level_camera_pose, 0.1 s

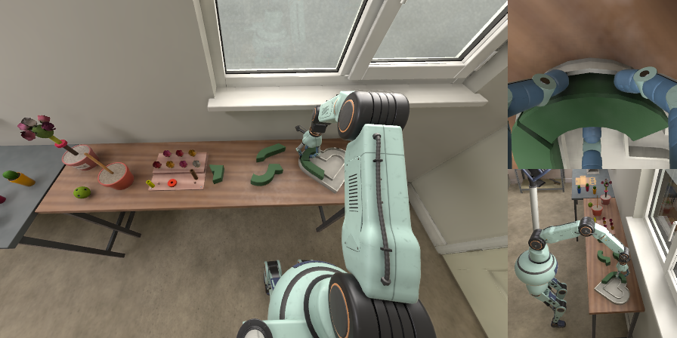R 281 719 561, -1 100 2, 96 0 28, 45, tips 0 -31 146, 26 14 146, -27 15 146. Base. Camera 763, 0 85 53, 100 0 0
R570680390499600502596500528045t500500500i500500500m500500500 B500500500

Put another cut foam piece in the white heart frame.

R569677390499600502596500528082t500481501i517511501m483510501
